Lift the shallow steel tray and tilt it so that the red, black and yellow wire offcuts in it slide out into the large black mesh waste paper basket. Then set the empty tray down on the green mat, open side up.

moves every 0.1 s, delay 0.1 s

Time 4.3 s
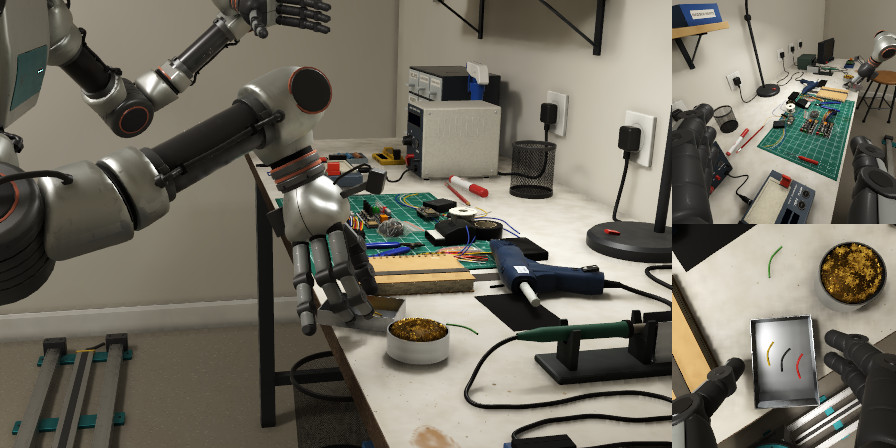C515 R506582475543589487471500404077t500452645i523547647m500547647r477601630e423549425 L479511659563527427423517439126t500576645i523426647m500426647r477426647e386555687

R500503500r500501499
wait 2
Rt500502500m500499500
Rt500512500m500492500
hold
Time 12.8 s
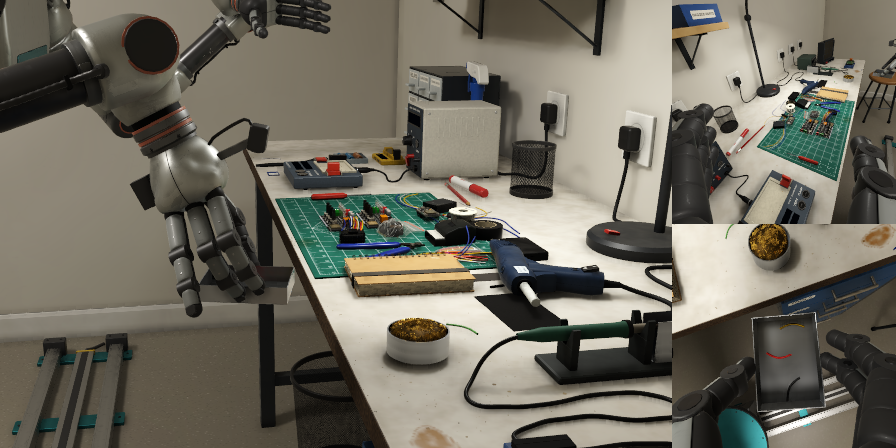C515 R475566451545589497493500400059t500464645i523548647m500541647r477603629e383532405 L478511659563526427423517439126t500576645i523426647m500426647r477426647e386555687

hold
R500500500
B500501500
B500506500
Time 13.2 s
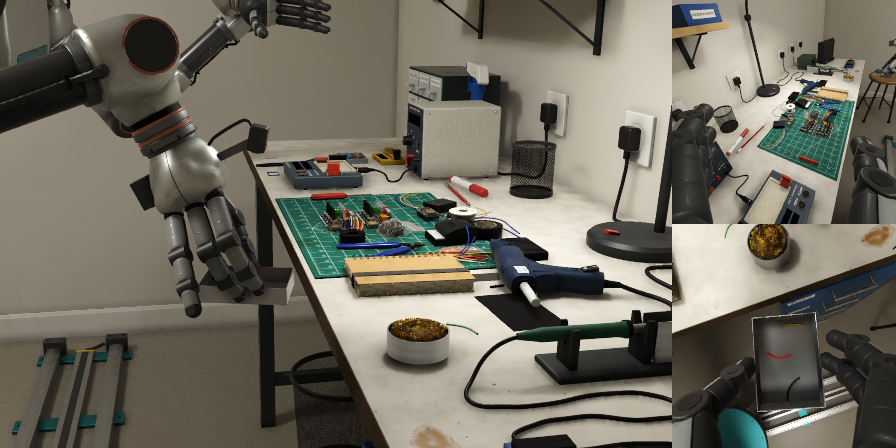C515 R475566451545589497493500400059t500464645i523548647m500541647r477603629e383531405 L479511659563527427423517439126t500576645i523426647m500426647r477426647e386555687

B500512500
B500519500
B500526500
B500532500
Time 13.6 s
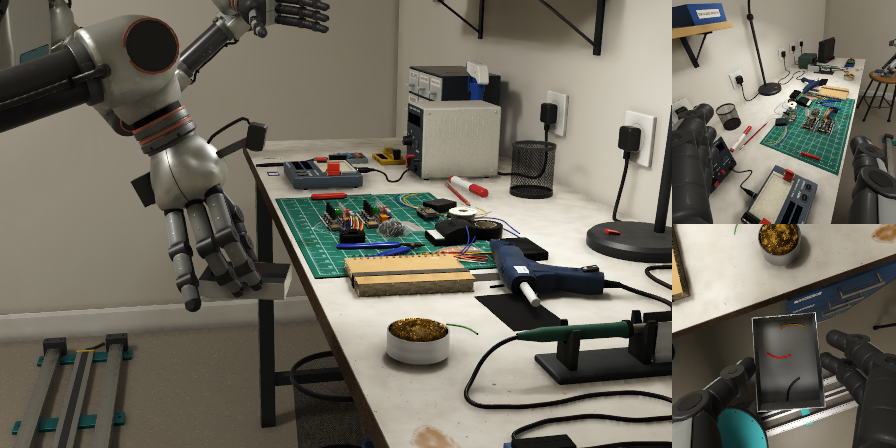C515 R474566458545589497493500400059t500464645i523548647m500541647r477603629e381531413 L477511667563527427423517439126t500576645i523426647m500426647r477426647e385555695

B500537500
B500543501
B500548501
B500553500
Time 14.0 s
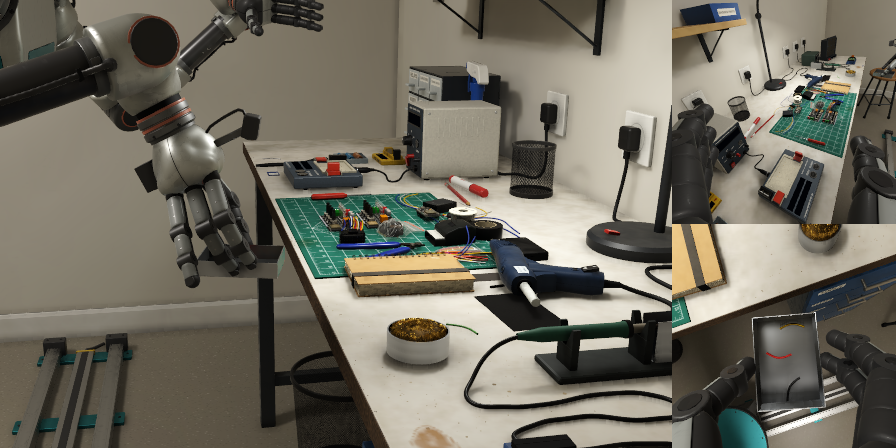C515 R471566474545589497493500400059t500464645i523548647m500541647r477603629e379531426 L474511682563527428423517439126t500576645i523426647m500426647r477426647e382555708

B500557500
B499561500
B499564500
B501566500
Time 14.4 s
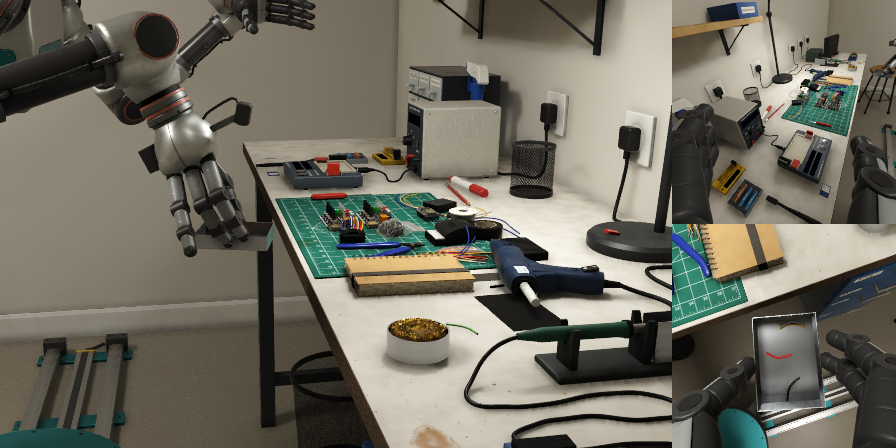C515 R465566504545589497493500400059t500464645i523548647m500541647r477603629e373531458 L468511712563527427423517439126t500576645i523426647m500426647r477426647e375555740

B500568501
B499570501
B500571500
B500571500
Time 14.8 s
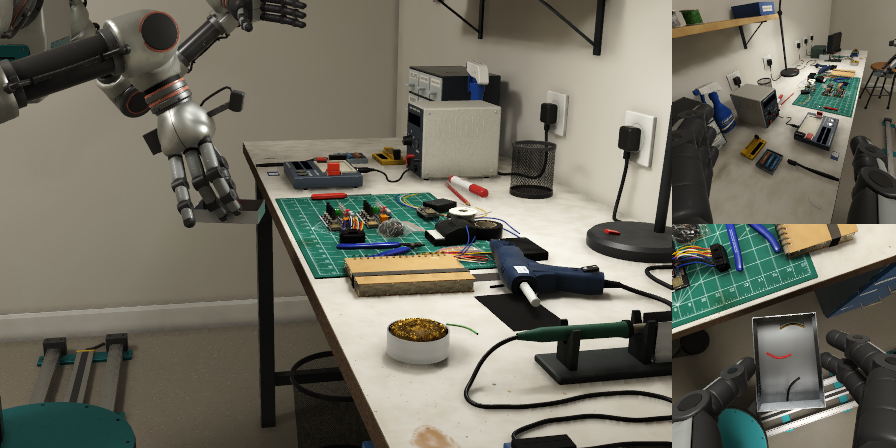C515 R460566531545589497493500400059t500464645i523548647m500541647r477603629e369531481 L463511739564527428423517439126t500576645i523426647m500426647r477426647e371555762

B500570500
B500569500
B500567500
B500565501
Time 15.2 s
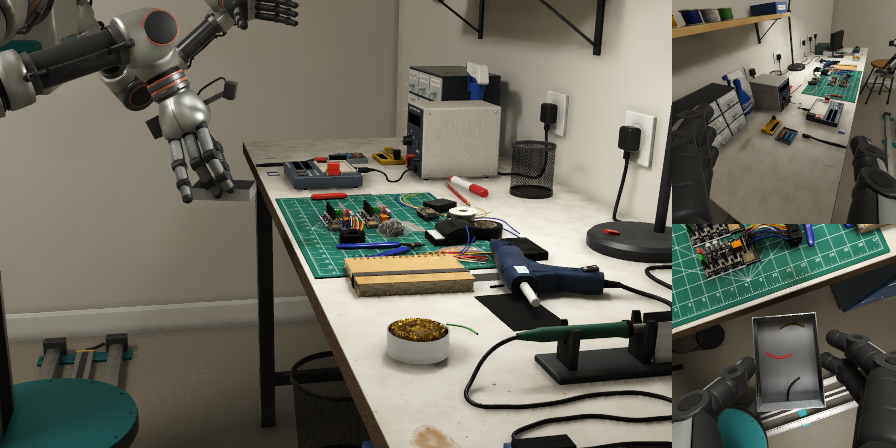C515 R454566561545589497493500400059t500464645i523548647m500541647r477603629e363531512 L457511770564527428423517439126t500576645i523426647m500426647r477426647e365555793

B500562501
B500559500
B500554500
B500550500
